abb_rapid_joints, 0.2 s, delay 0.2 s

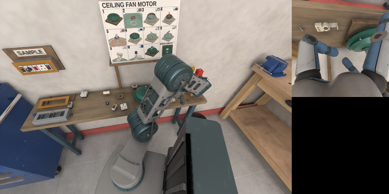R joints 102 40 18 118 -49 35 -93, -81 -525 116, 42 -45 -79, 84 -14 53, 21, tips 0 -20 128, 124 0 138, 0 20 128, -124 0 138. Torso joints 517. Base. Head -78 48. Camera -43 86 708, 14 -66 -74, -98 -21 0
MoveAbsJ [101.8,39.8,18.2,118.4,-48.9,35.2,-93.4], vmax, fine, tool0;
g_MoveTo 20.7;
Set_thumb [0.0,-19.7,127.6];
Set_index [123.9,0.0,138.3];
Set_middle [0.0,20.0,128.0];
Set_ring [-123.9,0.0,138.3];
Set_torso [516.6];
Set_base [0.0,0.0,0.0];
Set_head [-77.9,47.6];

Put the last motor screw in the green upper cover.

MoveAbsJ [102.3,41.3,22.3,114.3,-49.1,33.5,-65.4], vmax, fine, tool0;
g_MoveTo 21.3;
Set_thumb [0.0,-20.1,127.2];
Set_index [124.1,0.0,138.0];
Set_middle [0.0,20.3,128.1];
Set_ring [-123.9,0.0,138.5];
Set_base [-0.2,0.0,0.0];
Set_head [-77.8,47.6];
